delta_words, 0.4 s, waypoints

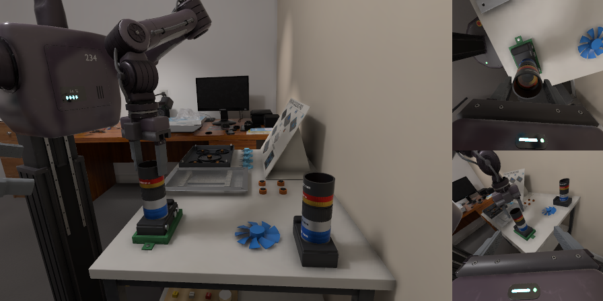R -310 111 349, 65 35 67, 64 22 -74, 110. L -188 195 567, 0 100 0, 86 0 -51, 67. Base. Camera 1166, -1 27 96, 100 4 0

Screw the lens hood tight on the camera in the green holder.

R right 0 tipaway 0 L down 1 ccw 17 close 14 B500500500
